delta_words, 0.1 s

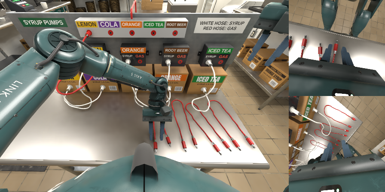R 331 166 311, 1 100 -1, 71 -1 -71, 30. L 48 457 215, -1 81 -59, -100 0 2, 30. Base. Head 0 46. Camera 519, 0 72 70, 100 0 0

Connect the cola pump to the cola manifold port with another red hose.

R right 0 L left 1 down 24 near 2 tipnear 3 E500500
